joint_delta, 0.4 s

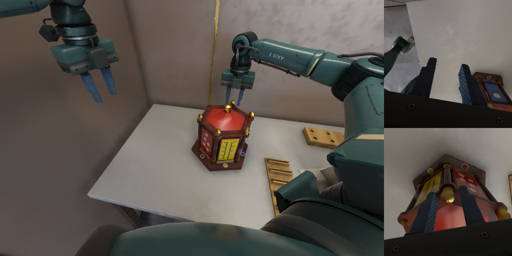R joints 97 66 -92 85 -88 95 -113, 482 -425 203, -1 -1 -100, -74 -68 1, 34. L joints 116 4 -101 60 116 -96 86, 521 4 331, 0 1 -100, 53 -85 -1, 34. Torso joints 375. Base. Head -28 43. Camera 103 -39 529, 65 -34 -68, -46 -89 0

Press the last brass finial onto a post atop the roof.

R524470514429509545514508 L500500500499500500500500 B500500500 E500500
